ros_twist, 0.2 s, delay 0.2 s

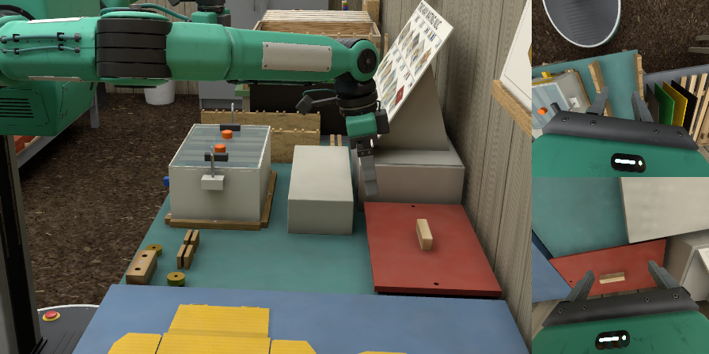R 742 -271 909, 21 0 -98, 1 100 0, 100. L 390 226 1001, 0 0 -100, 34 94 0, 43. Base. Camera 652 -1400 1344, -8 93 -36, 100 8 0

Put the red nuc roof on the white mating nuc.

right_twist: {linear: {x: 0.162, y: -0.078, z: -0.060}, angular: {x: -0.01, y: -0.07, z: 0.00}}
right_gripper: {position: 0.100}
left_twist: {linear: {x: 0.000, y: 0.000, z: 0.000}, angular: {x: 0.00, y: 0.00, z: 0.00}}
left_gripper: {position: 0.043}
cmd_vel: {linear: {x: 0.000, y: 0.000}, angular: {z: 0.00}}
